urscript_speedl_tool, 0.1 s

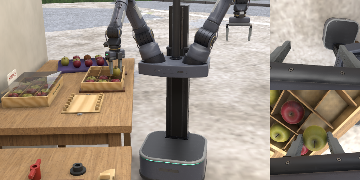R -124 490 1876, 0 100 0, 72 0 70, 52. L 584 327 1921, 0 100 0, -96 0 27, 110. Base. Camera 578, -1 31 95, 100 3 0

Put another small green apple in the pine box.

speedl(in_tool([0.000, -0.001, 0.042, 0.00, 0.00, 0.00]), a=5) # right
rq_move(145) # right
speedl(in_tool([0.000, 0.000, 0.000, 0.00, 0.00, 0.00]), a=5) # left
rq_move(0) # left
set_base([0.000, 0.000, 0.00])
